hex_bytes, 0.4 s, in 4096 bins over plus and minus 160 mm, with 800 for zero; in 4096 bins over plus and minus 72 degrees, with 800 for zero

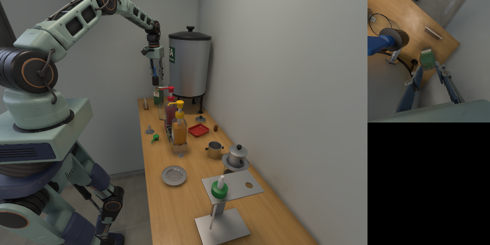R -157 314 1084, 5 99 11, -91 0 40, 41. Base. Camera 510, 2 52 86, 100 -4 0

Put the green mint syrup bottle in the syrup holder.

80A8068488037FF7FBB46800800800
